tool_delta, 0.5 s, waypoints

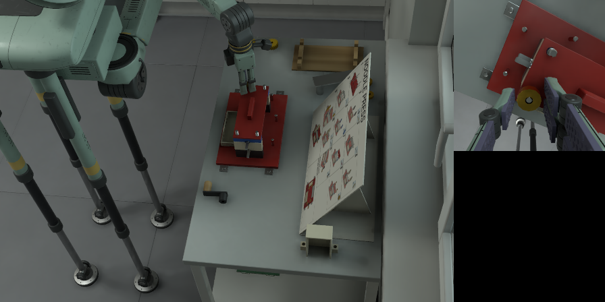R -100 1428 1303, 0 100 0, 28 0 -96, 33. Base. Camera 1560, -9 80 59, 99 11 0

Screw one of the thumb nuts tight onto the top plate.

R500499500500500366500 B500500500
